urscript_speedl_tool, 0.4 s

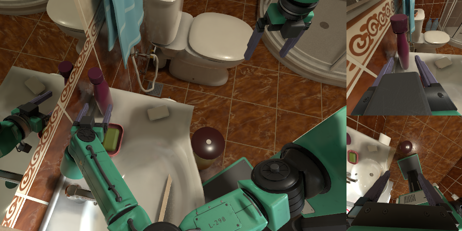R 257 504 408, 0 100 0, 99 0 13, 80. L -188 738 363, 1 49 87, 100 1 -2, 60. Camera 876, 5 91 42, 100 -6 0

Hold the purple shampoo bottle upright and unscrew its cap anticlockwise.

speedl(in_tool([0.000, 0.000, 0.000, 0.00, 0.00, 0.00]), a=5) # right
rq_move(0) # right
speedl(in_tool([-0.004, -0.004, 0.162, 0.00, -0.02, 0.00]), a=5) # left
rq_move(64) # left
